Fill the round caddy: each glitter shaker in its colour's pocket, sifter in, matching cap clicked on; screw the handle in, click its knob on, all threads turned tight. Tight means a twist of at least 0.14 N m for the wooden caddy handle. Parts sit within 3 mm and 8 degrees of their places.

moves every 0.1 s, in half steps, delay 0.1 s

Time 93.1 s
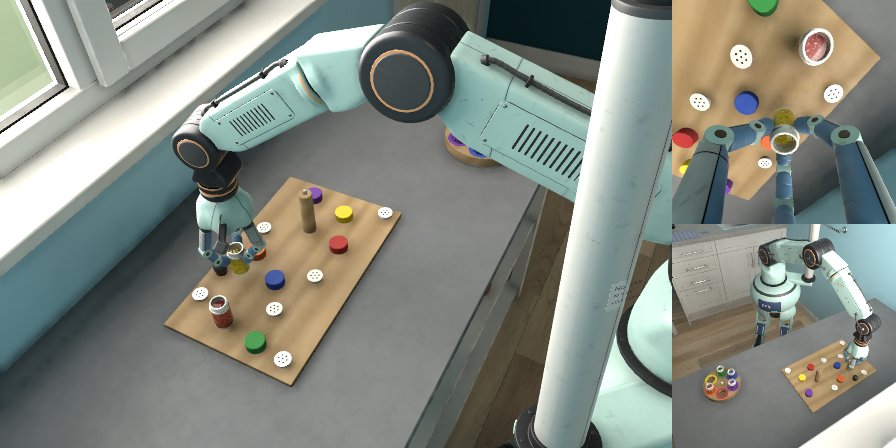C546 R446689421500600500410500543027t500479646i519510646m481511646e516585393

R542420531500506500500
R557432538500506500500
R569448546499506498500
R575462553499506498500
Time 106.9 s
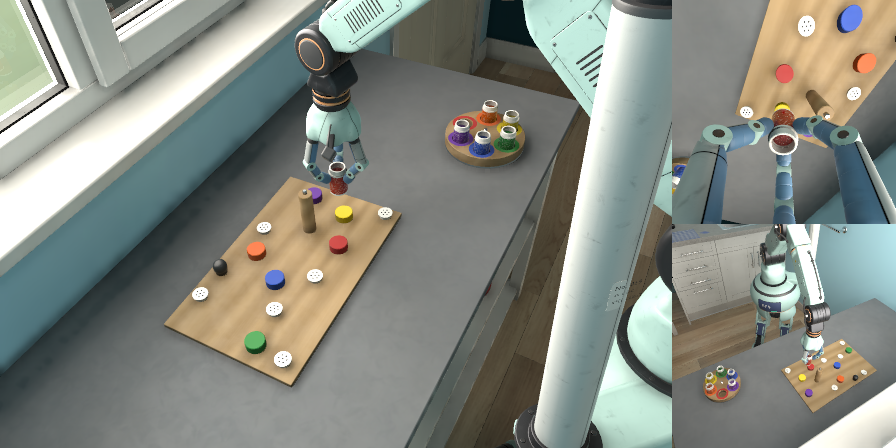C546 R492674452500600500418500557027t500478646i518510646m480511646e544559406

R572504576502508499500
R572504576500508500500
R572504576500506500500
R572504576502506499500
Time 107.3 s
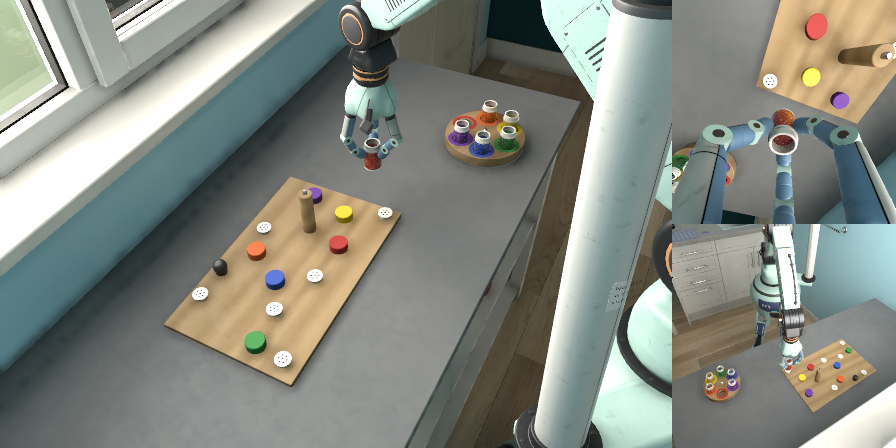C546 R510675471499600499421500562027t500478646i518510646m480511646e553561415

R574504575501508497500
R575504576501508497500
R572504576502506499500
R573504578502506499500
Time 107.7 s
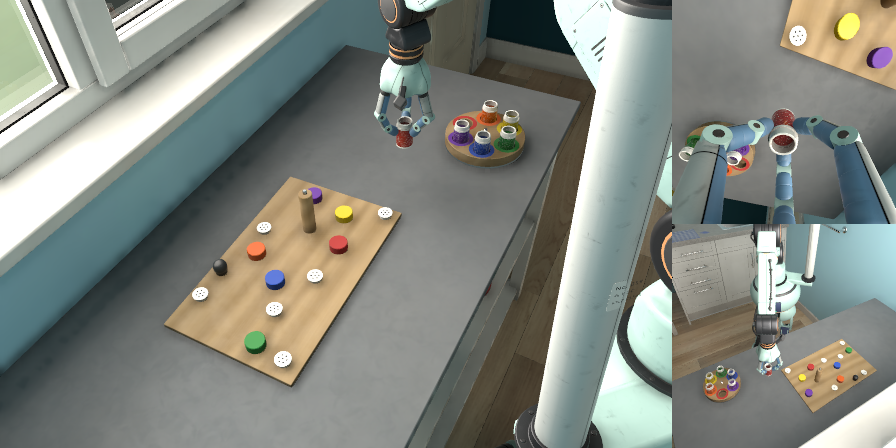C546 R524676485500600500424501565027t500478646i518510646m480511646e558565421

R575506576500508500500
R572508576500508500500
R575508576502508499500
R575510576502506499500
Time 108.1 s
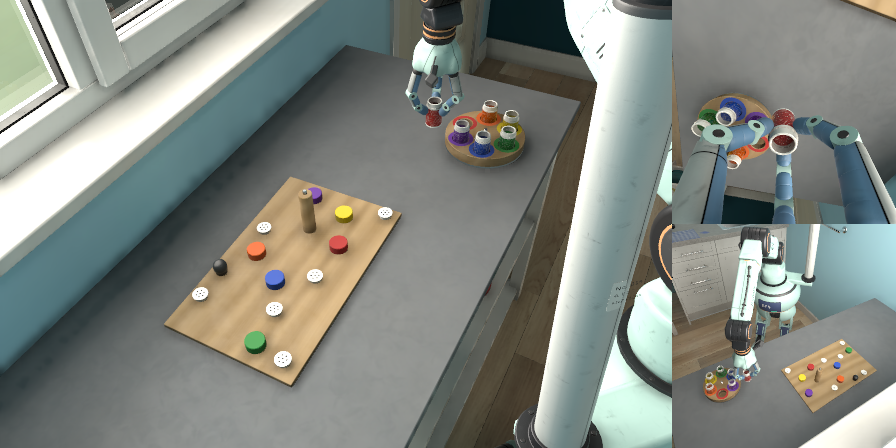C546 R542678504500600499428501570027t500478646i518510646m480511646e568575432

R572512576502506499500
R563514567502506499500
R552516553502506499500
R536516537
